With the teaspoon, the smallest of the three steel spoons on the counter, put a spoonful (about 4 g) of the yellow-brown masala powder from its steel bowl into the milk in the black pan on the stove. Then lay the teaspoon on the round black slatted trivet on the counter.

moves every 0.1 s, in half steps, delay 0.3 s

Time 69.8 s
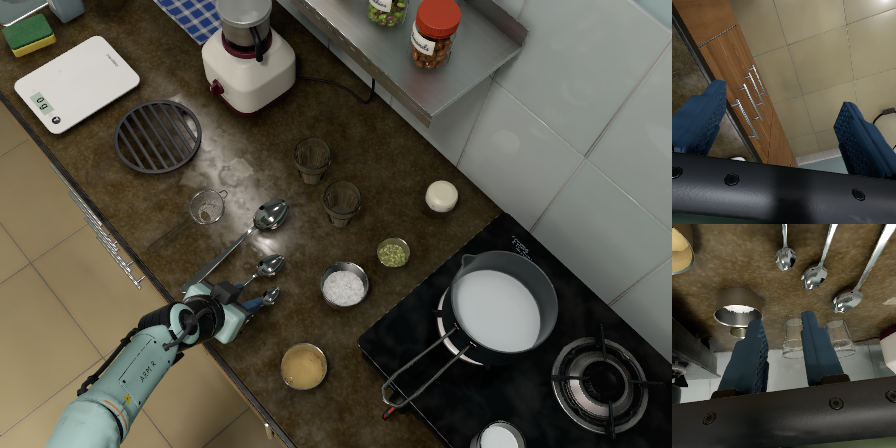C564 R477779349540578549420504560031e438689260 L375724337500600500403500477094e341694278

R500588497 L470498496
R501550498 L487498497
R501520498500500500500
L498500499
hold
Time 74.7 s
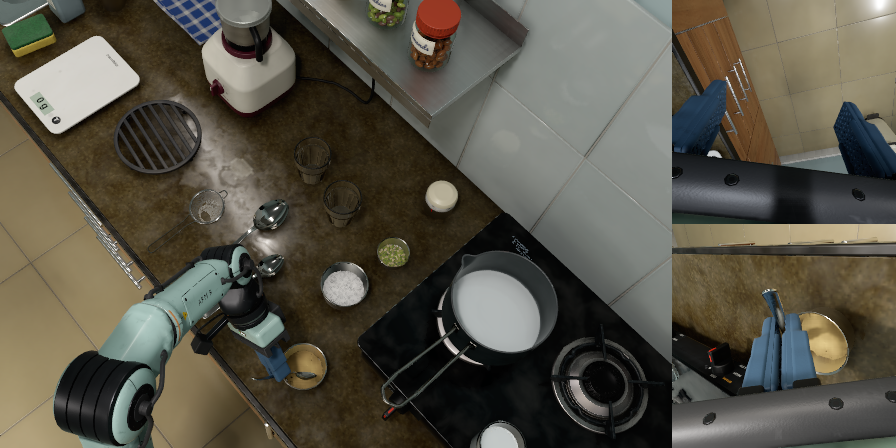C564 R491787319535580451437559550006e445698291 L363724335500600500405500469094e335695273

R502536501
R502550501498500499500
R500550503498500496500
R502544507497494485500
R504534514493488474500
R504522521486478470500
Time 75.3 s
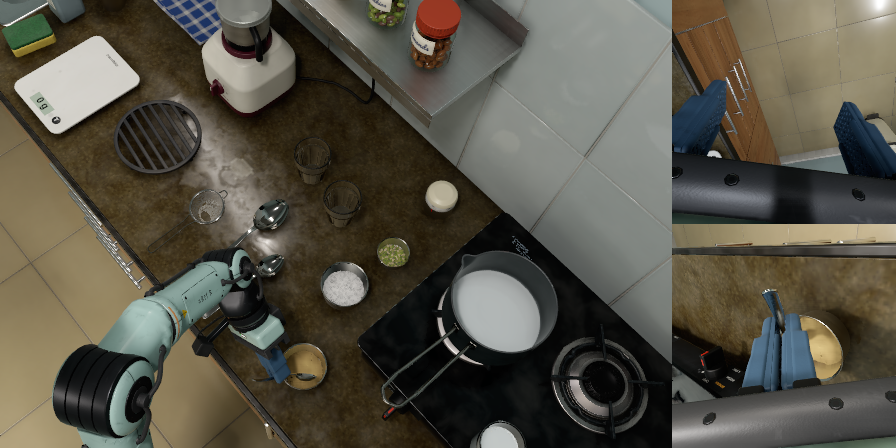C564 R491791319535579451437559550006e444700295 L363724335500600500405500469094e335695273

R504512524480472474500
R504506521480462484500
R506504512482456490500e464512499
R503502505487452494500e470496480
R500500500488452496500
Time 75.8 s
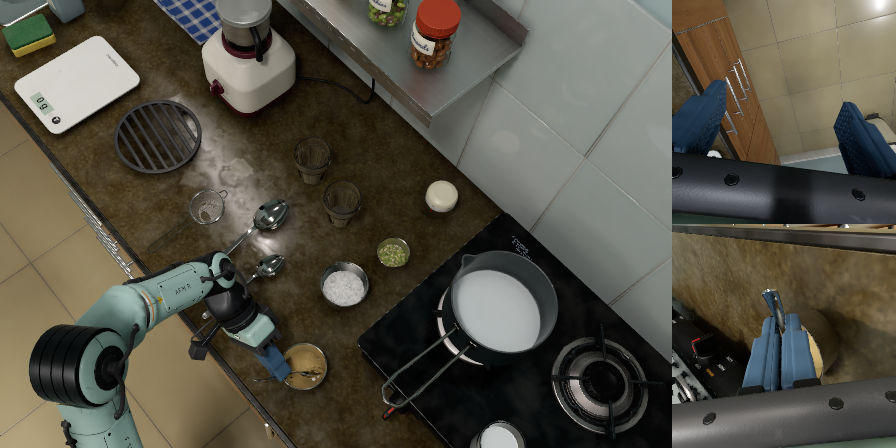C564 R492798322552569449443572539006e432708304 L363724335500600500405500469094e335695273

R498500499493450496500
R500500497493450496500
R498500496493450499500
R495498496493450499500
R488496498492450504500e482476449
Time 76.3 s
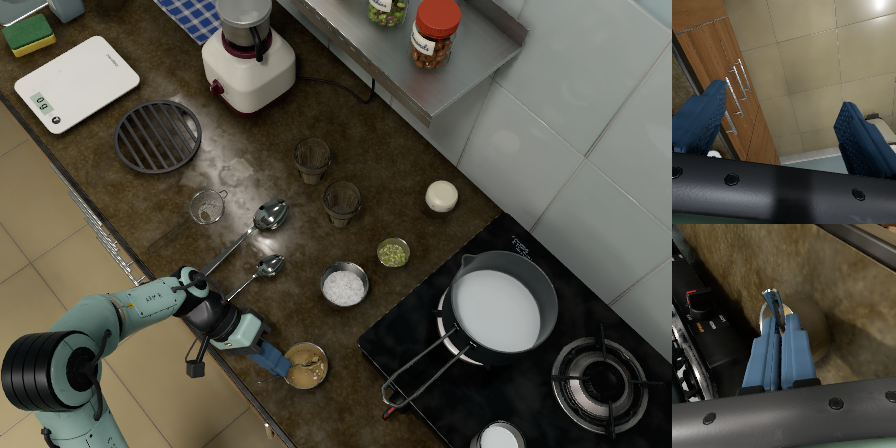C564 R493798324571560464439579511006e425709301 L363724335500600500405500469094e335695273

R483496496494456508500e493470445
R484496497503478515500e522464454
R488498498515502523500e547460464
R493500499523520529500e572458471
R497502500525528533500
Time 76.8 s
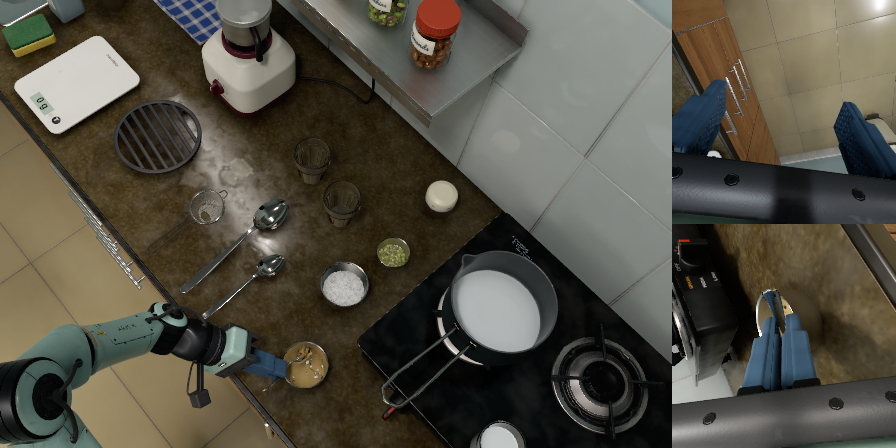C564 R491798323579560488439578485006e419704291 L363724335500600500405500469094e335695273

R500500500526532534500
R500500500529534534500
R500500500530536532500
R502502501532538531500
R503502503533540529500
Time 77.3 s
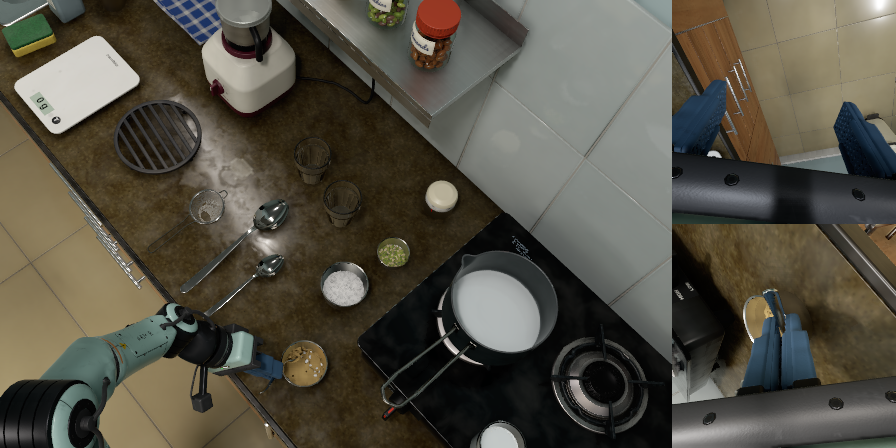C564 R490798323565575491424565502006e433696284 L363724335500600500405500469094e334695273

R503502503534542528500
R502502501538546523500
R500502503539548519500
R499500507538554508500
R500498510536558501500
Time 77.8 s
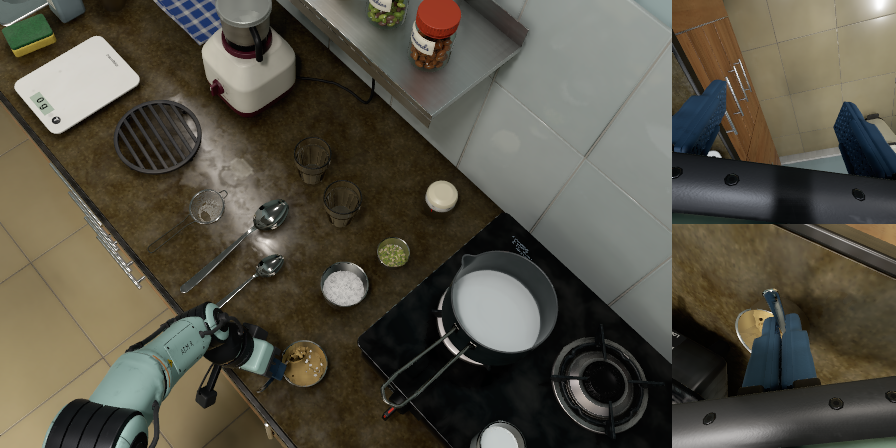C564 R490798323546589495417545534006e447691276 L363724335500600500405500469094e334695273

R500496513533564491500
R498494512530566486500
R495494509527566483500
R495494506524558483500
R495496503517540488500
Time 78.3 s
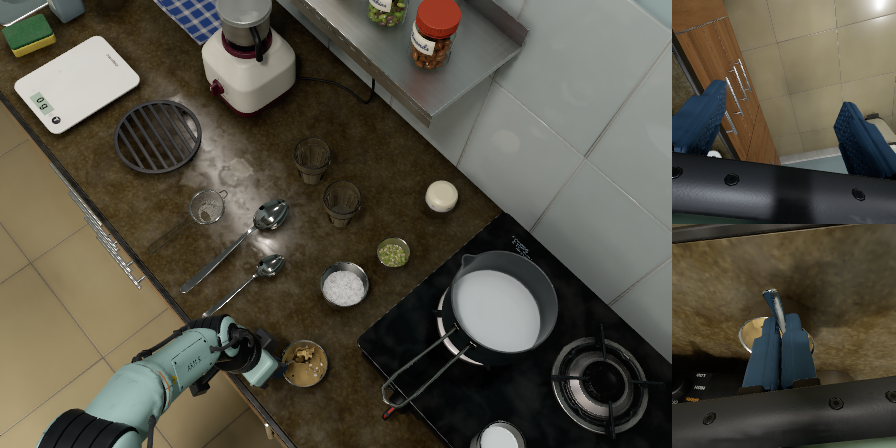C564 R490798324539592505438522576006e443691274 L363724335500600500405500469094e334695273

hold
hold
hold
hold
hold
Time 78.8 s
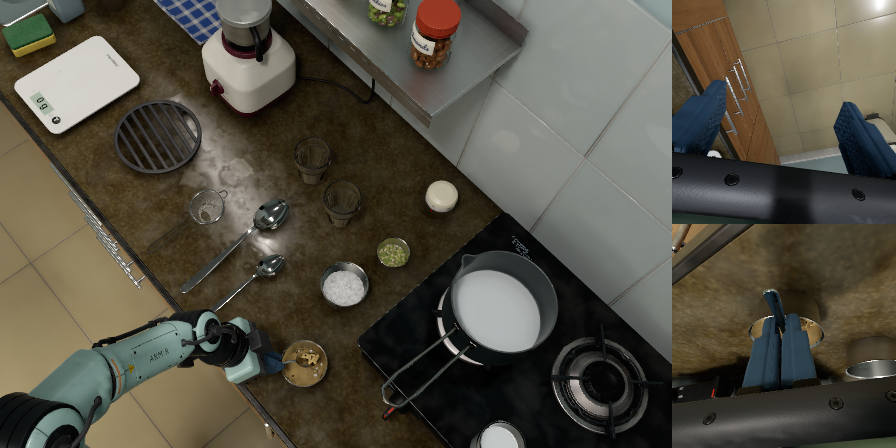C564 R489797326549587502473513595006e427696279 L363724335500600500405500469094e334695273

hold
hold
Re505498497
Re515494494
R500498500e525490492
R500474500e524484473
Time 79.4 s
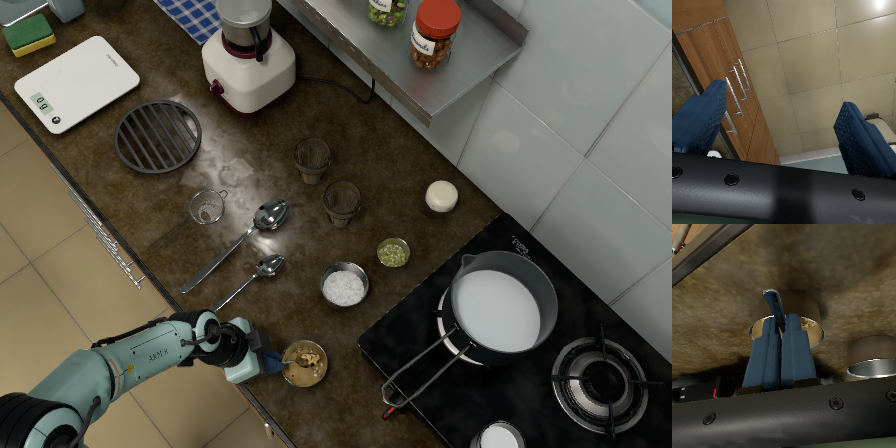C564 R489797326549587502473513595006e427696279 L363724335500600500405500469094e334695273

R502444501501500498500e518480453
R506408499503500497500e510480428
R511382499502498494500e504482416
R520360501506496492500e500486412
R530346501508494491500
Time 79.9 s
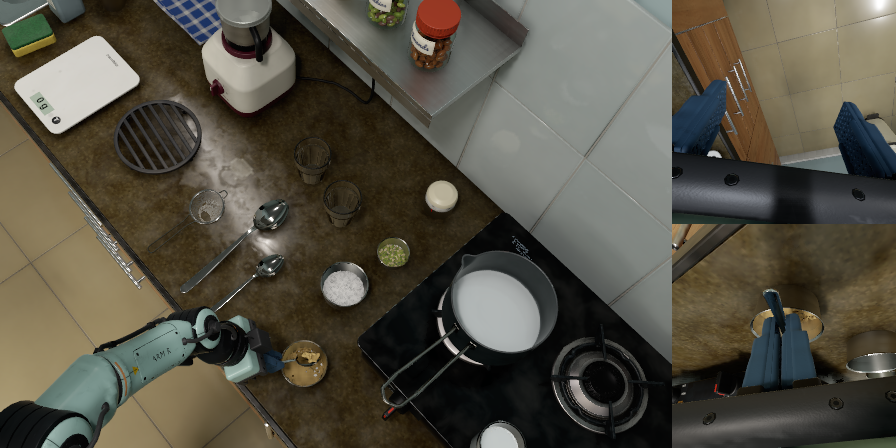C564 R489793326549587502473513595006e431693275 L363724335500600500405500469094e335695273

R547340502510494488500
R563342505511494486500
R587352507514492483500
R608366510515490481500
R631390514515490481500
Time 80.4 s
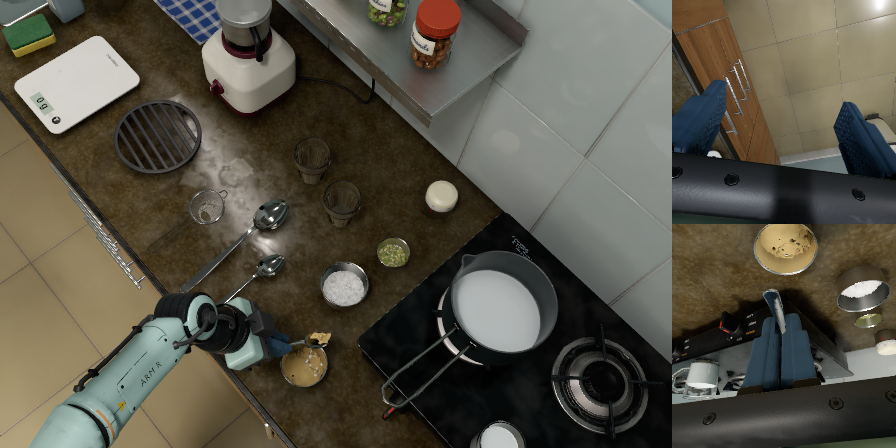C564 R494765326553584508470510595006e432690258 L363724335500600500405500469094e335695273

R645412518515492481500
R658438521513492484500
R664458523511492486500
R665476519500486487500
R662488513487478484500
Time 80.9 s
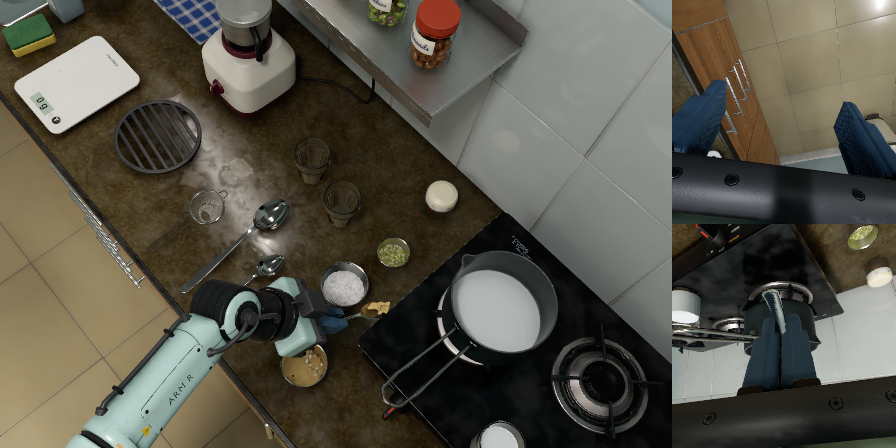C564 R516738328561576520465503594006e440689254 L363724335500600500405500469094e334695273

R654498504466460478500
R643502498449444471500
R621500490437434464500
R594496486429430460500
R563490486427432456500
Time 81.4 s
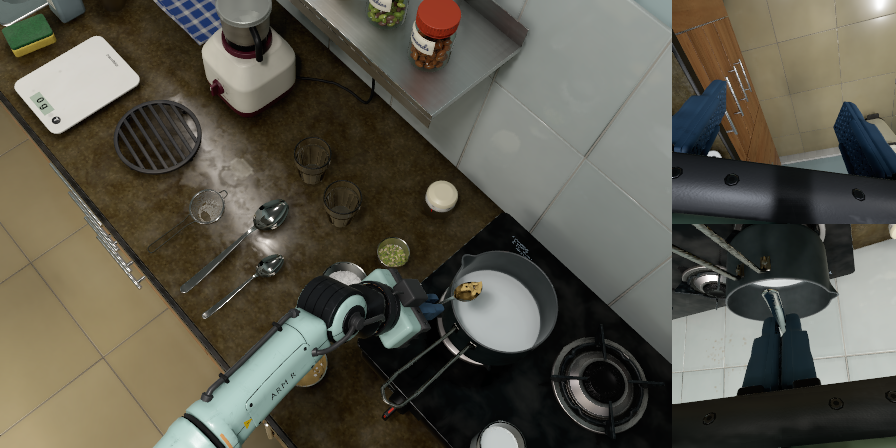C564 R550733332566571526454510588006e462689261 L363724335500600500405500469094e334695273

R540486486426434455500
R527484489424438457500
R521486494423440455500
R518494500420442456500
R515504504419444457500
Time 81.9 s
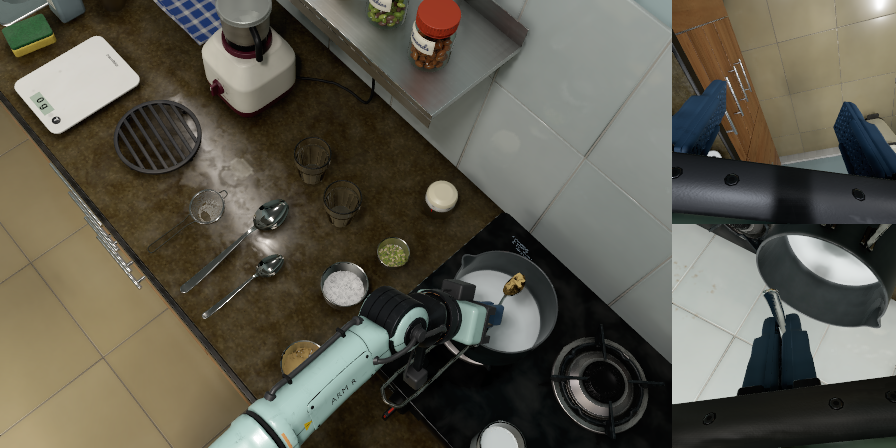C564 R569732329572564526431561540006e472692263 L363724335500600500405500469094e334695273

R512512510418446459500
R510516516416448460500
R508518519417450463500
R507514523417452466500
R503508525425458472500
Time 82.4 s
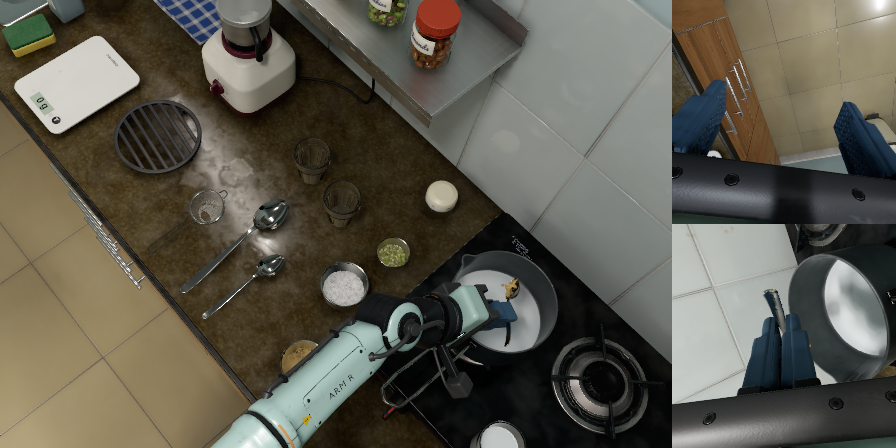C564 R573731329580555523453583469006e473692263 L363724335500600500405500469094e334695273

R501500524432462478500
R502498517453474485500
hold
hold
hold
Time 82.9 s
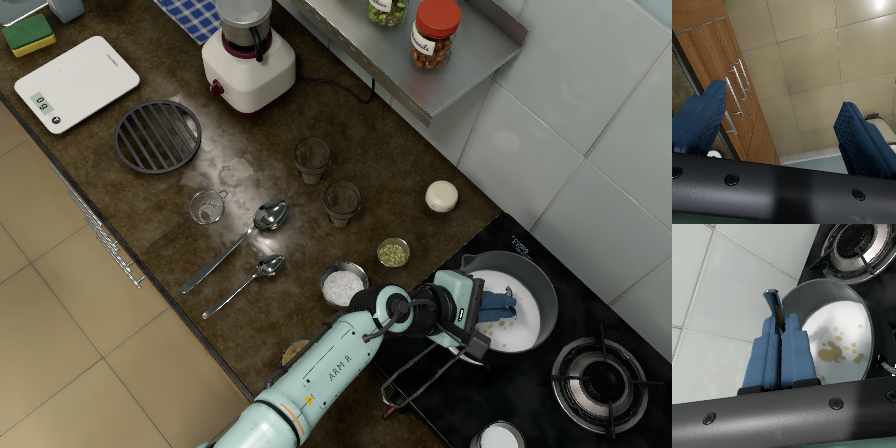C564 R574734334585548522490555417006e476693265 L363724335500600500405500469094e334695273

hold
hold
hold
hold
R479474491507504504500
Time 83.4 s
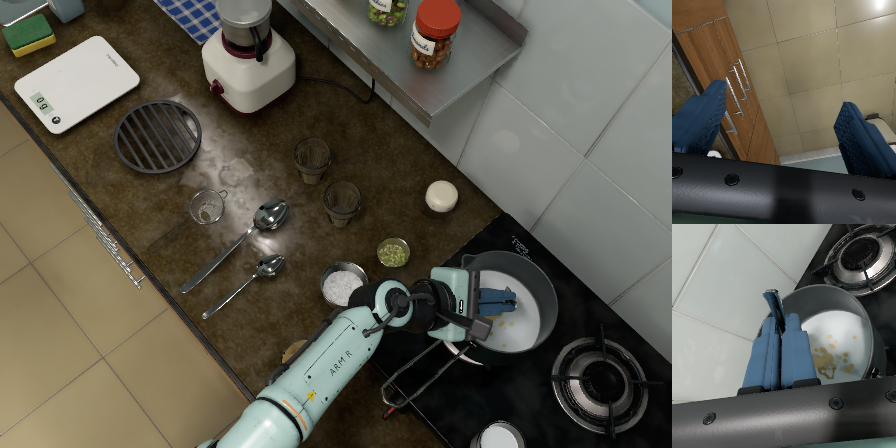C564 R575733335585548522497546411006e477693266 L363724335500600500405500469094e334695273

R458450482516510505500e455484479
R425438465536520509500
R400448452551530513500
R385470445566538517500
R381490444572542520500
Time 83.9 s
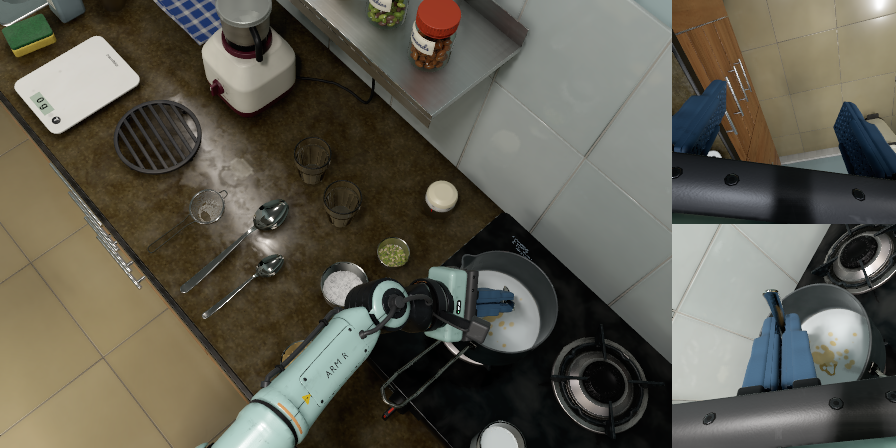C564 R572730334585548522494549413006e474692264 L364724335500600500405500469094e335695273

R380510448572544523500
R376522453569546523500
R372534460567550526500
R370540466563556528500
R365548475554560531500e413514493
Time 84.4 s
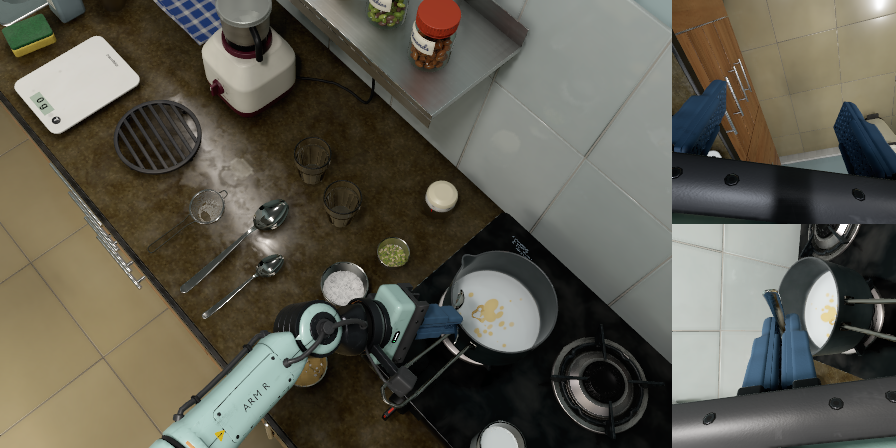C564 R552723324585548522472577442006e452688253 L363724335500600500405500469094e335695273

R360554482547564534500e428514506
R355566491532570537500e455510523
R354576495517572540500e490502541
R364590503490568544500e515498577
R381600506471558548500e538496606
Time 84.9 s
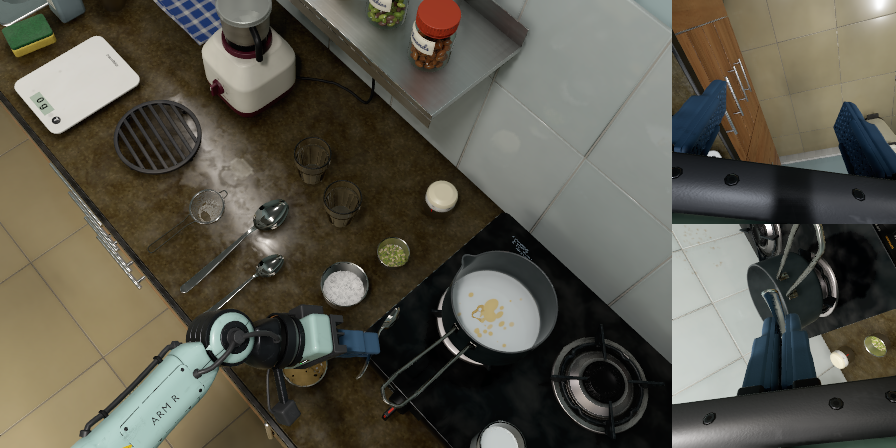C564 R522732316582557511443582502006e432690249 L363724335500600500405500469094e335695273

R412610513460546550500e561500625
R438612519459538547500e576506629
R461618520462532541500e577520630
R476622519467528538500e555536632
R489624520471524533500e528550631
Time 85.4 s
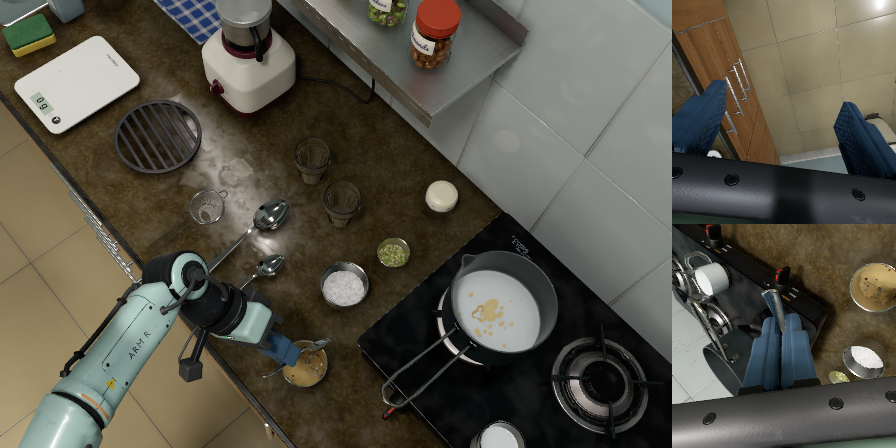C564 R495750317559576473429565528006e433691264 L363724335500600500405500469094e335695273

R497616516480518525500
R501598511487510516500
R503562505495504509500
R502530501
hold
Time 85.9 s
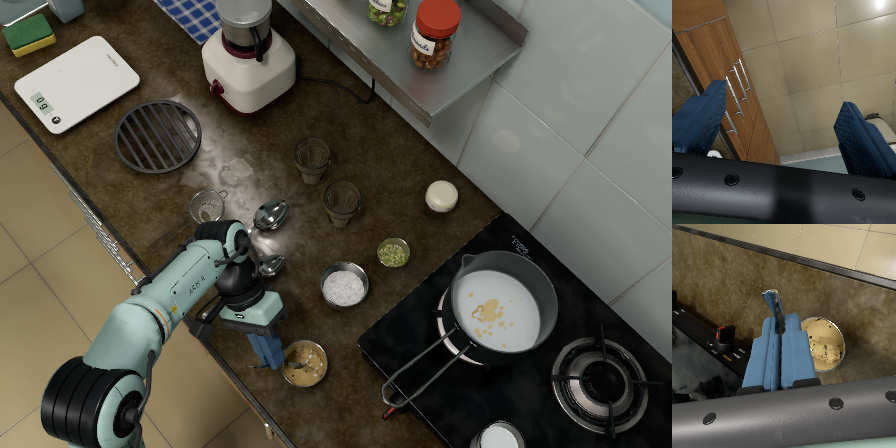C564 R489773320532577446421554529006e443698292 L363724335500600500405500469094e334695273

hold
hold
R502510501
R503522500501502498500
R503536500
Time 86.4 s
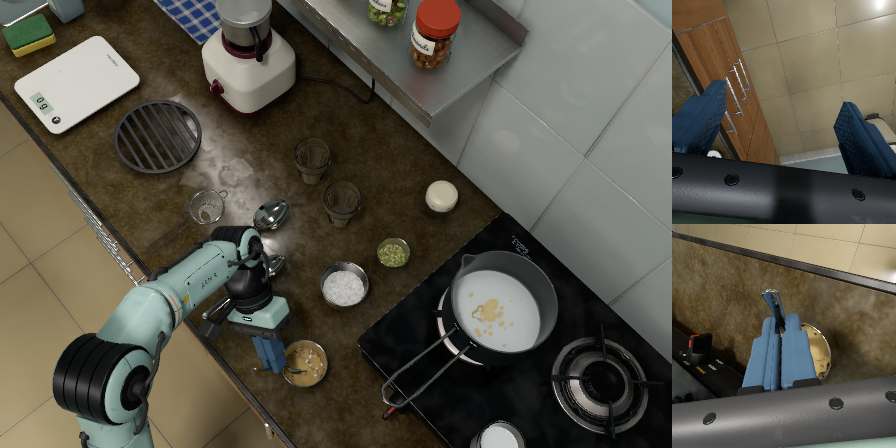C564 R490783321527577442419550529006e443702298 L363724335500600500405500469094e335695273

R503540500
R502538501
R500534500500498497500
R497526500498486493500
R494520501496474486500
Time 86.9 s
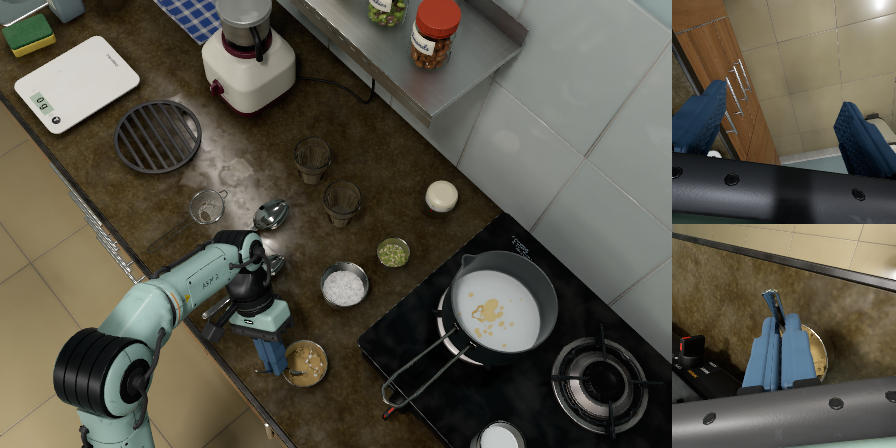C564 R490787321526577442419551530006e442703300 L363724335500600500405500469094e335695273

R493514502495464481500
R493510502498460477500e444502483
R495508503499456479500e445498476
R497508503501456480500
R502508504504454483500
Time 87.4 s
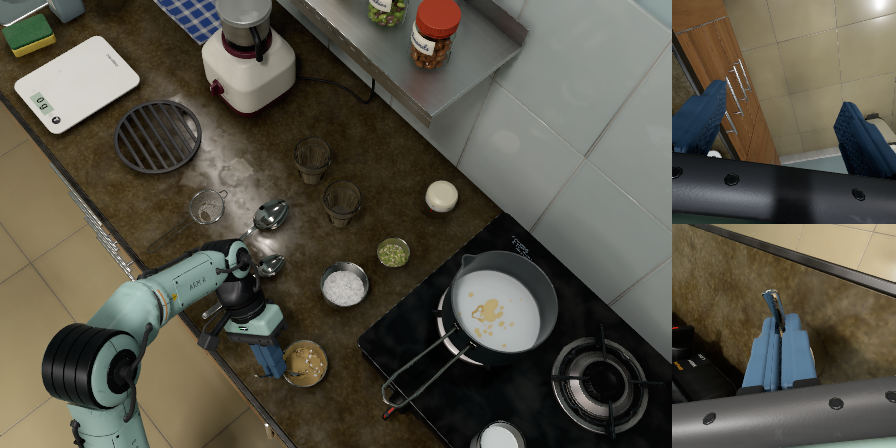C564 R490794321538574444420556520006e436706302 L363724335500600500405500469094e335695273

R505508504505456484500
R503508505507454485500
R504508508509456486500
R501508511510454488500
R498508512512458492500
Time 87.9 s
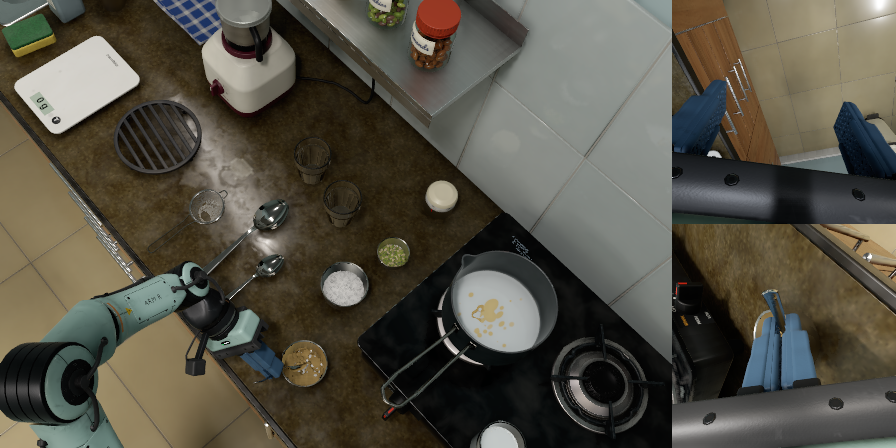C564 R489795322564567462427568496006e425705297 L363724335500600500405500469094e335695273

R496506507519478502500
R496504502524502515500
R498504499528520526500
R500504497530528530500
R500502497530530532500
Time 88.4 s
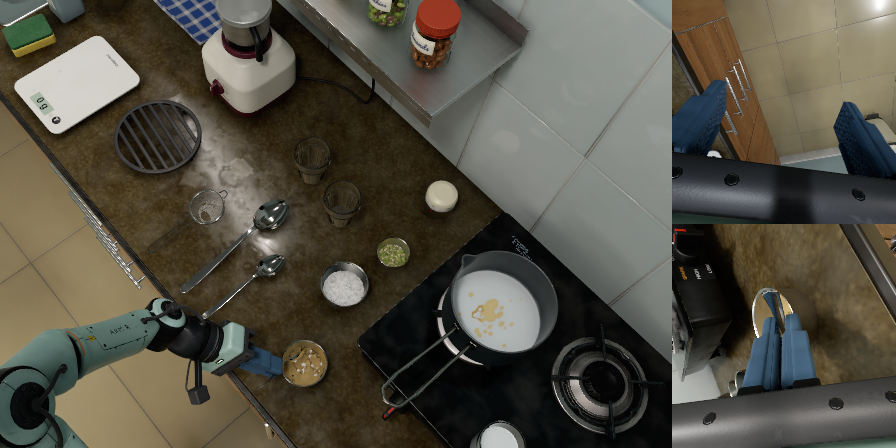C564 R490797324577563488436575481006e414706289 L363724335500600500405500469094e335695273

R500502497530532532500
R500500500532536531500
R502502501532538531500
R503500503533542529500
R503500503534542528500
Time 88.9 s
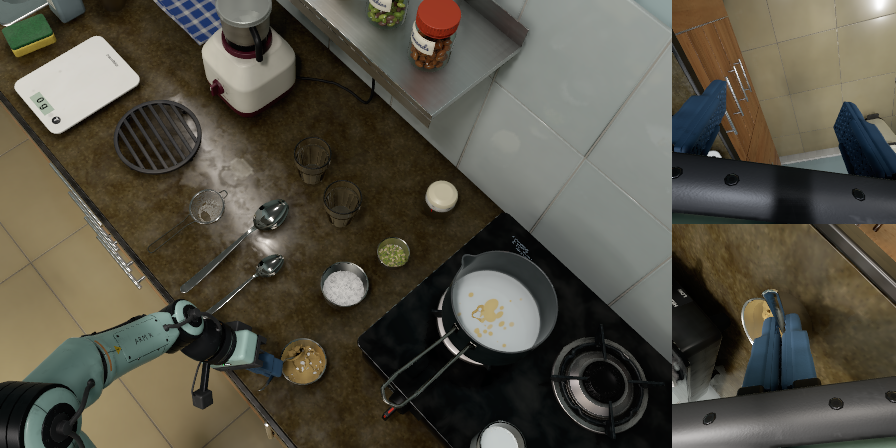C564 R489797324560579492421561509006e427698283 L363724335500600500405500469094e335695273

R502500504536546522500
R499502504537548518500
R501502508538554508500
R501500511536558501500
R504496514533564491500
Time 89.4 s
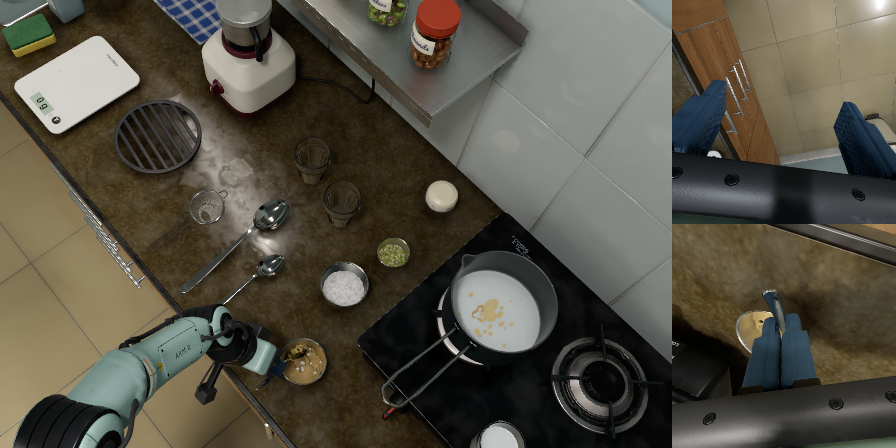C564 R490797324542591497418539542006e440692277 L363724335500600500405500469094e335695273

R503494513530566486500
R500494510527564483500
R495494506524558483500
R495496503517538488500
R497498500509520492500
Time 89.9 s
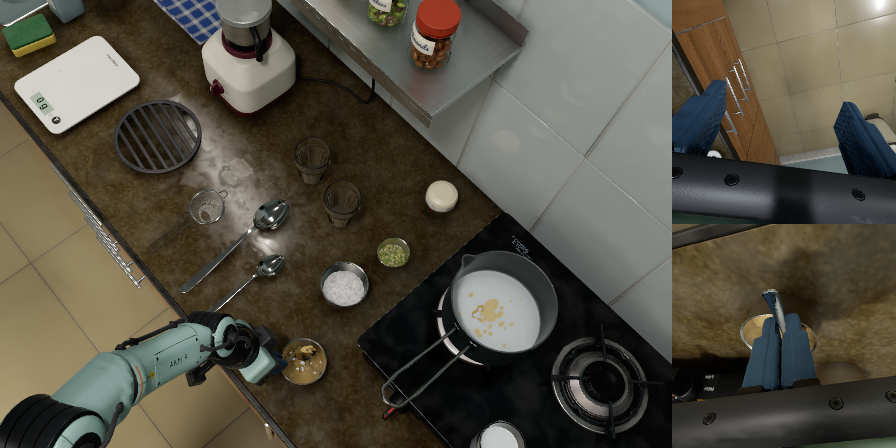C564 R490797326542591504447520583006e432694279 L363724335500600500405500469094e335695273

hold
hold
hold
hold
hold
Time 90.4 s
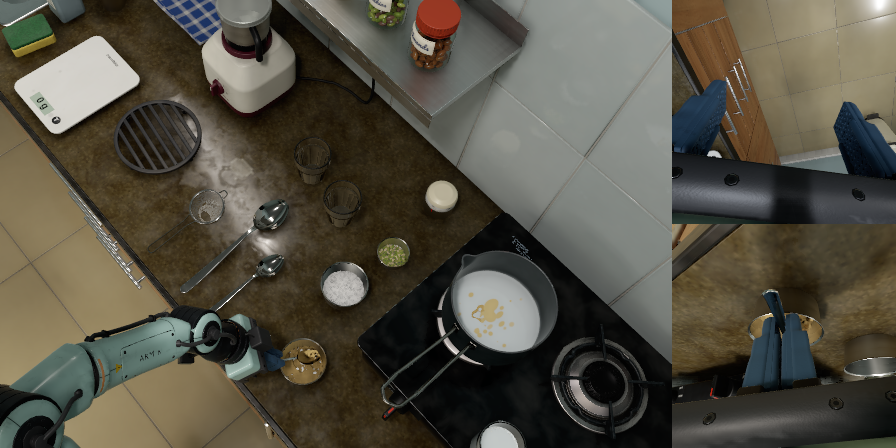C564 R489797327550587502473513595006e420700282 L363724335500600500405500469094e335695273

Re511494496
R500498500e523488493
Re534482489
Re537480489
R500494500e538480485
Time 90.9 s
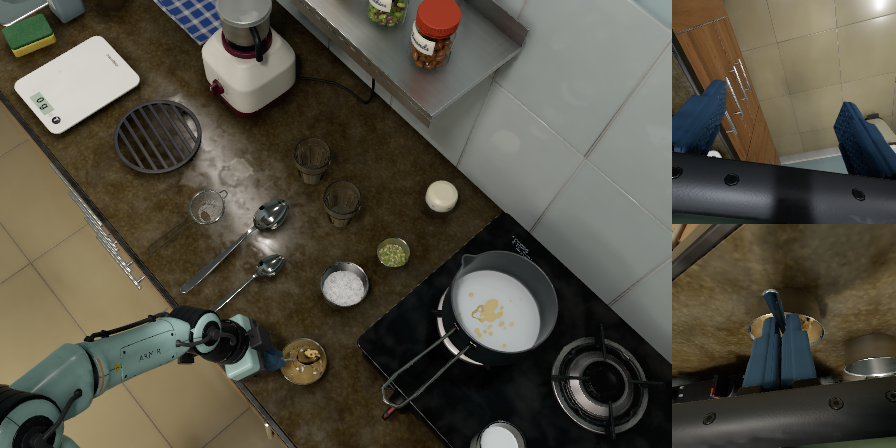C564 R490797327550587502473513595006e420700282 L363724335500600500405500469094e335695273

R501466498
R503434500
R508398499503500497500
R513376500504498495500
R523356501506496492500e514480410
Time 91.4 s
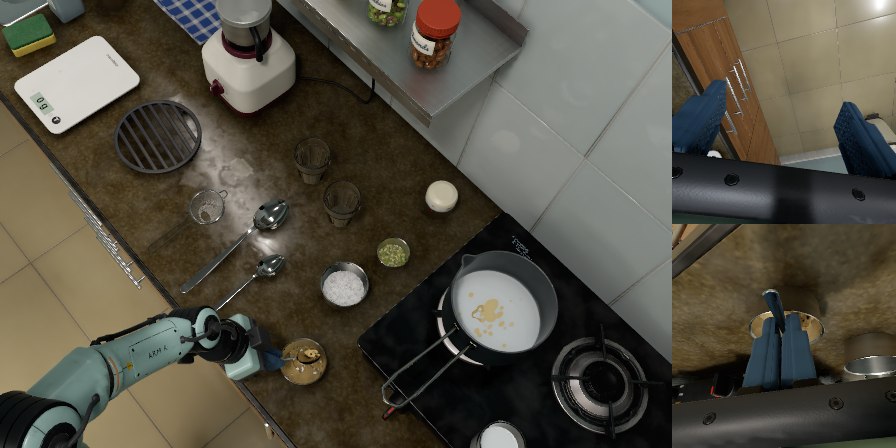C564 R489795327550587502473513595006e427696279 L363724335500600500405500469094e334695273

R536344501509494489500e522482412
R554342503510494488500e525488428
R573346503513492484500e522492448
R595358507514492483500e527494467
R613372510517490483500e537492483
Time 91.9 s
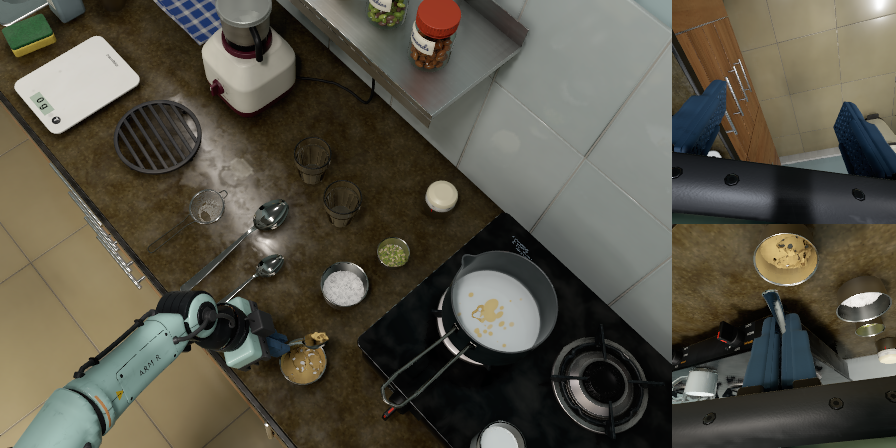C564 R492773327552585506471511595006e430691262 L363724335500600500405500469094e335695273

R635396512517490483500
R651420514515492484500
R661446518513492484500
R664466520507492488500
R665482516496484486500
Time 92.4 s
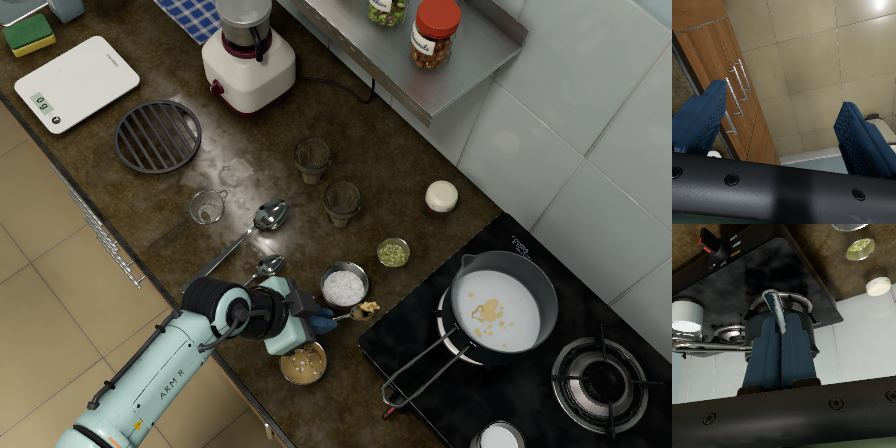C564 R509743329560578518466505594006e437689254 L363724335500600500405500469094e335695273

R660494509480472484500
R652500500461454476500
R637502493444440470500
R611500487434432464500
R582496484429430460500
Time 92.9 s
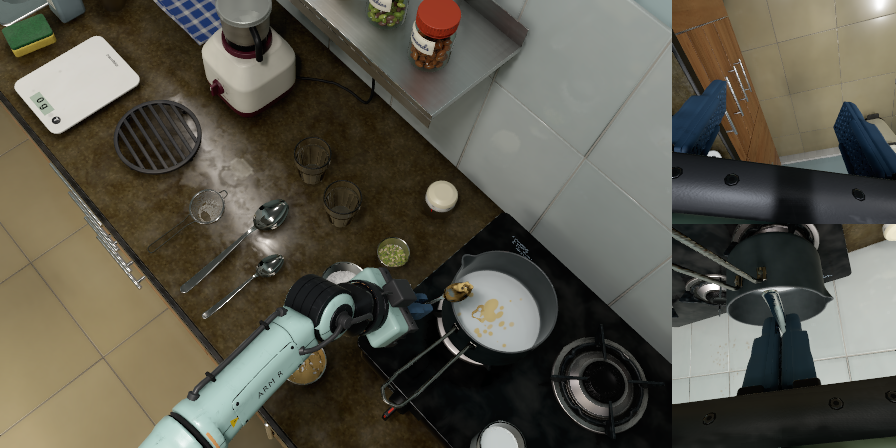C564 R546733332565572526457506590006e458689261 L363724335500600500405500469094e335695273

R554490485427432456500
R534486487426434455500
R523486491424436454500
R519488495423440455500
R517498501422442457500
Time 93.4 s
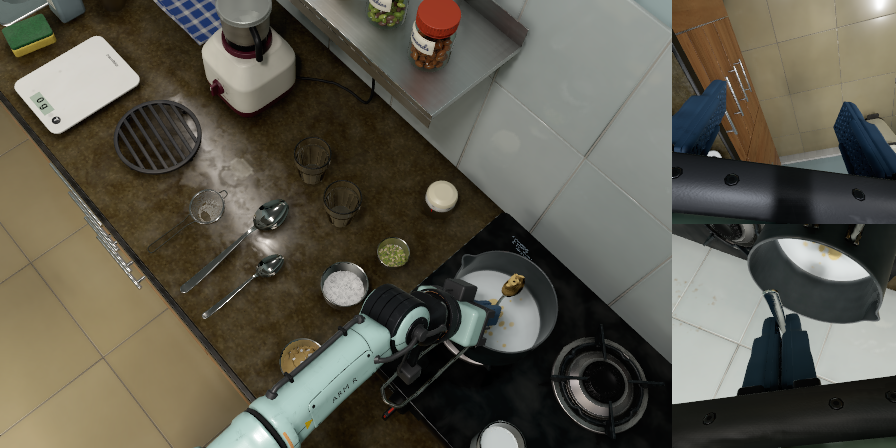C564 R569733330570567526431554549006e473692264 L363724335500600500405500469094e335695273

R516506505419446457500
R513516513418446459500
R509518518416448460500
R506516521415450465500
R504510524420454468500
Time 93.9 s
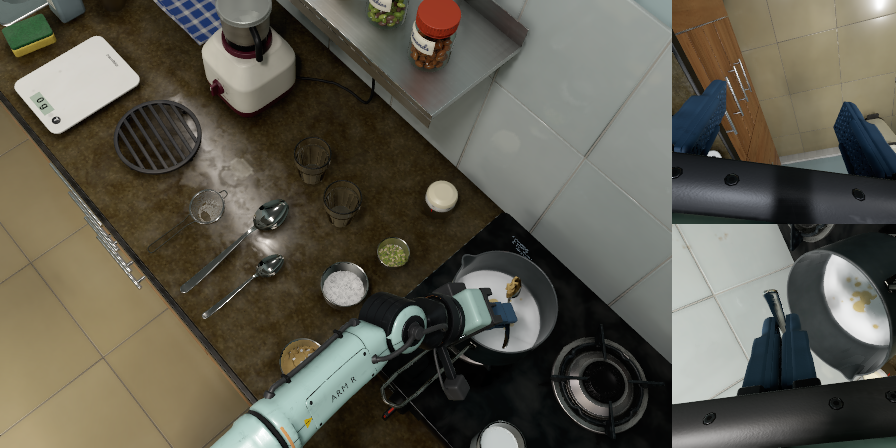C564 R573731329579557524447582479006e473692263 L363724335500600500405500469094e335695273

R503504525428458475500
R502500523438464481500
R501498514460478488500
hold
hold
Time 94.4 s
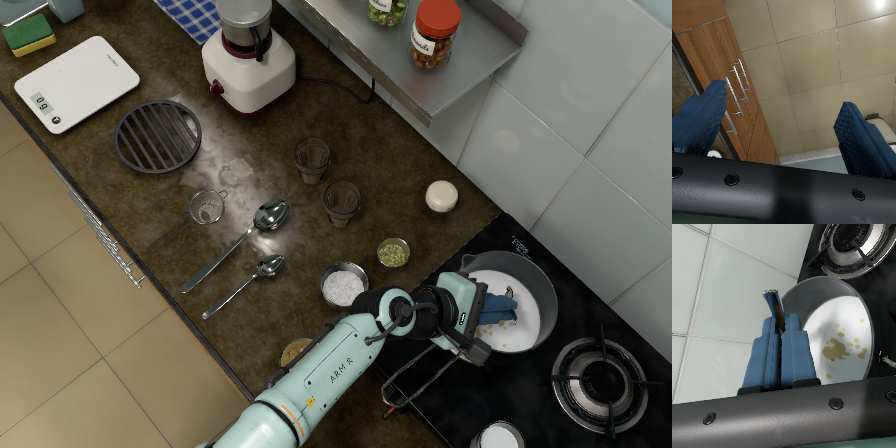C564 R575734333584549522485560422006e476693265 L363724335500600500405500469094e335695273

hold
R500500500500500500500
hold
hold
hold
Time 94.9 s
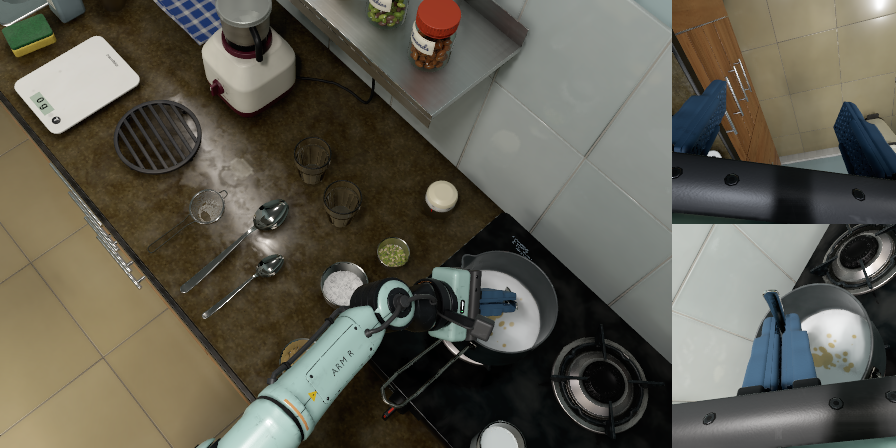C564 R575734335585549521496546411006e477694266 L363724335500600500405500469094e335695273

hold
R482474490507504501500
R460450480517510504500
R427436463536520509500e424474461
R404446450553530515500
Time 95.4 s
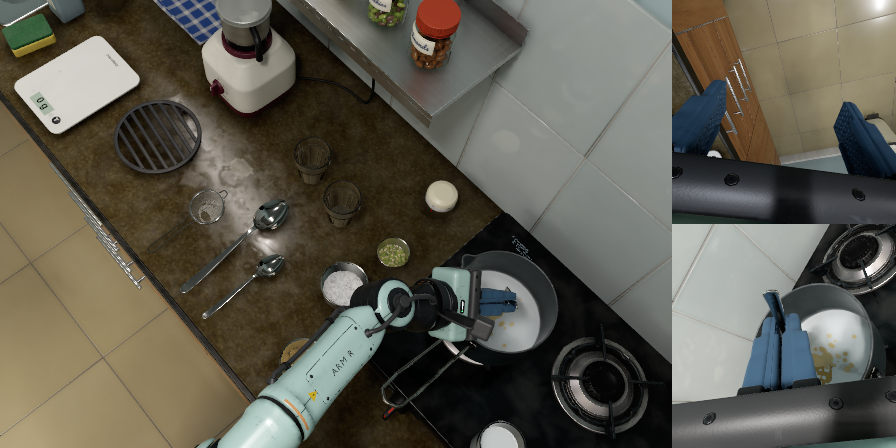C564 R575734335585549521496546411006e477694266 L363724335500600500405500469094e335695273

R389470443566538517500
R385490445572542520500
R383510451573544521500
R382522455572548523500
R379534461568552524500e390506477
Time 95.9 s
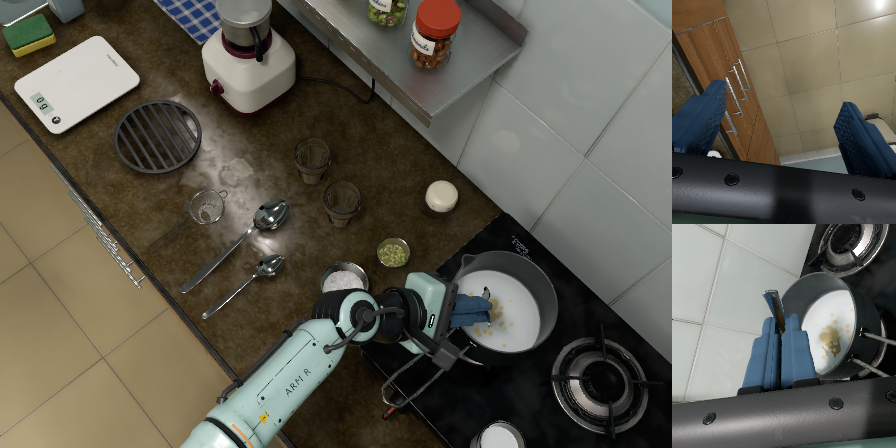C564 R560724327585548522480567429006e462689258 L363724335500600500405500469094e335695273

R377542467564556526500e396512488
R375552476560560528500
R372558483554562529500e433514497
R367568489546568529500e467508502
R364578495533572532500e488502518
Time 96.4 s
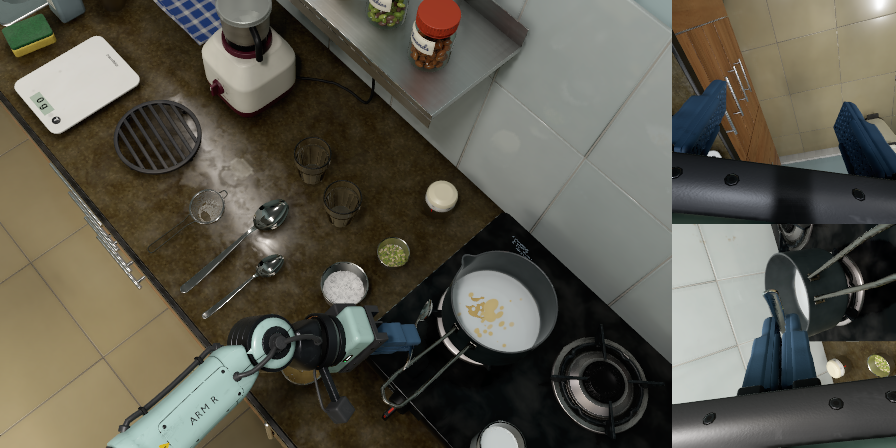C564 R538727319585550519455586476006e438689251 L363724335500600500405500469094e335695273

R367594502512572536500e504500555
R376610507491568539500e511502597
R396632513477562544500e534504626
R421646518472556544500e556512644
R451654519472546541500e567522645
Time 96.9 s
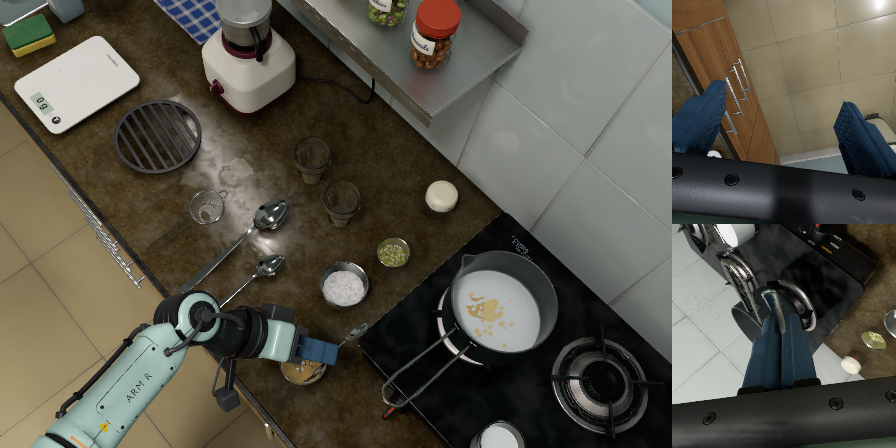C564 R508742316576565495440572534006e429691253 L363724335500600500405500469094e335695273

R471650520477538535500
R487634516484526526500
R494612511492518516500
R498572506
R500536503
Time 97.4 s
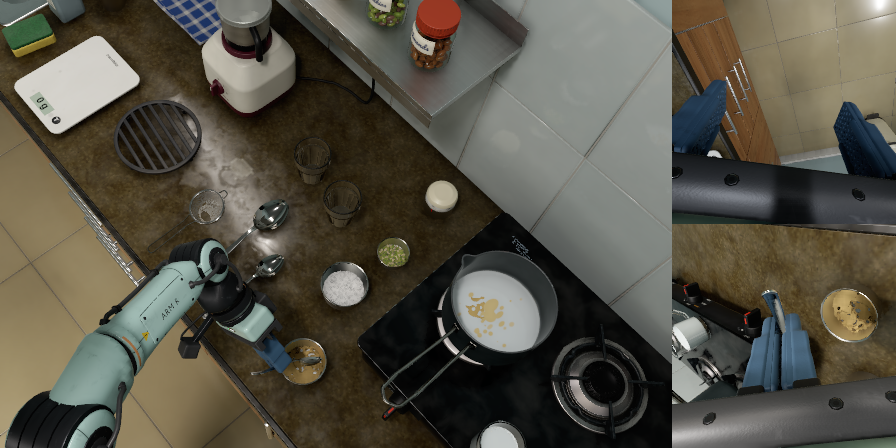C564 R492772319546578457437563546006e438694282 L363724335500600500405500469094e334695273

hold
R500502500
hold
hold
R500518503
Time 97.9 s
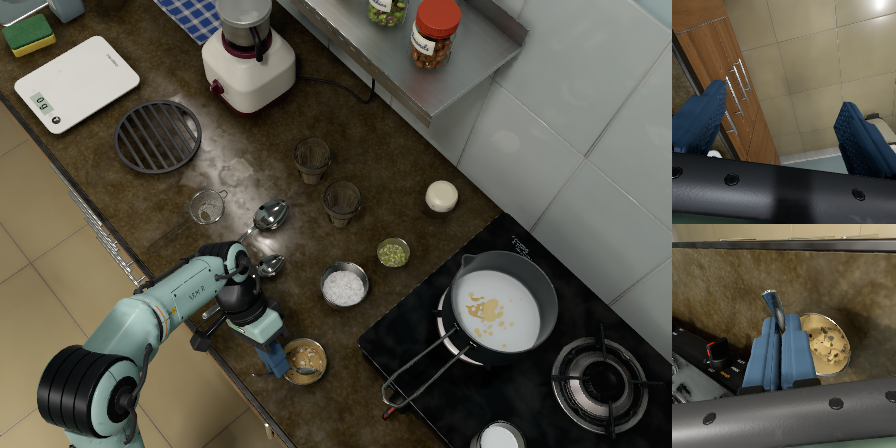C564 R491786321537579451436560549006e440700294 L363724335500600500405500469094e335695273

R500536503500500503500
R500550503
R500550503500500500500
R501544508497496485500
R503534515493490474500
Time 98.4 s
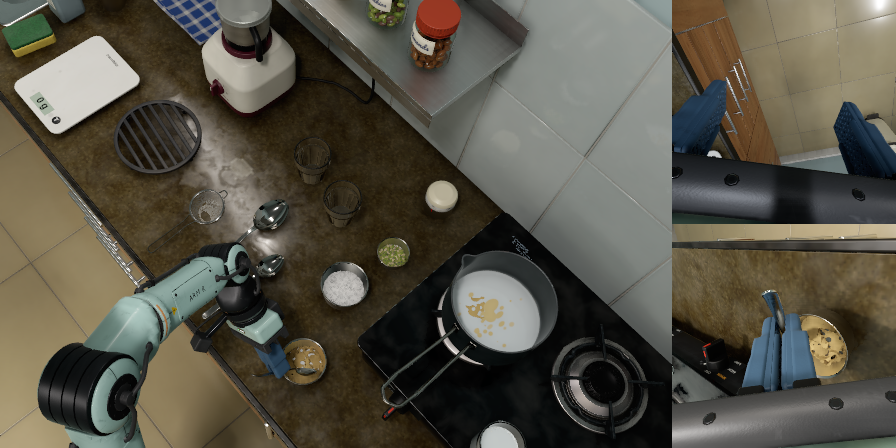C564 R491789321537579451436560549006e440701295 L363724335500600500405500469094e335695273

R502522523487478469500
R503512525480470474500
R504506521478462482500e453530516
R504504514482456490500
R503502505487452494500
